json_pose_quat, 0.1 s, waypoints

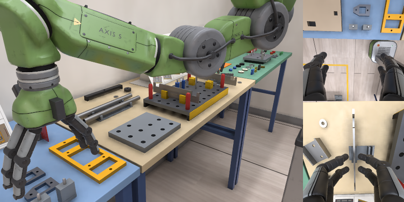R 465 -574 945, 0 1 -100, 0 100 1, 22, tips 19 -19 147, 18 19 146, -18 19 147, -18 -19 147. L 255 584 1053, 0 0 -100, 0 -100 0, 126, tips 18 74 147, 18 -74 147, -18 -74 147, -18 74 147. Base. Camera -111 759 1322, 58 -72 -38, -78 -63 -1
{"right": {"position": [0.465, -0.574, 0.945], "rotation": [0.001, 0.001, -1.000, -0.003], "gripper": 0.022, "thumb": [0.019, -0.019, 0.147], "index": [0.018, 0.019, 0.146], "middle": [-0.018, 0.019, 0.147], "ring": [-0.018, -0.019, 0.147]}, "left": {"position": [0.255, 0.584, 1.053], "rotation": [0.000, -1.000, 0.000, 0.000], "gripper": 0.126, "thumb": [0.018, 0.074, 0.147], "index": [0.018, -0.074, 0.147], "middle": [-0.018, -0.074, 0.147], "ring": [-0.018, 0.074, 0.147]}, "base": [0.000, 0.000, 0.000]}

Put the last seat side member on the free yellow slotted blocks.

{"right": {"position": [0.466, -0.574, 0.941], "rotation": [-0.002, 0.001, -1.000, 0.000], "middle": [-0.018, 0.020, 0.147]}, "left": {"position": [0.255, 0.585, 1.053]}}
